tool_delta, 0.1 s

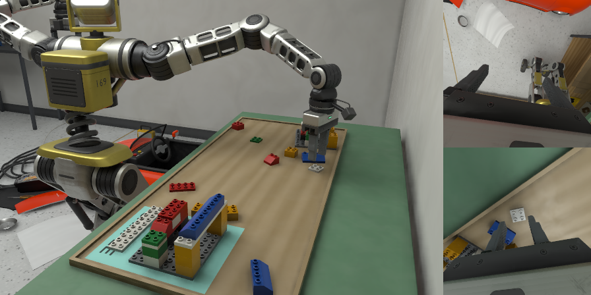R 260 395 950, 0 100 0, -67 0 -74, 44. L -633 199 1604, 0 100 0, 92 0 -38, 110. Base. Camera 1272, 0 37 93, 100 0 0

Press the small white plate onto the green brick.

R502502503500501501500 L500500500 B500500500
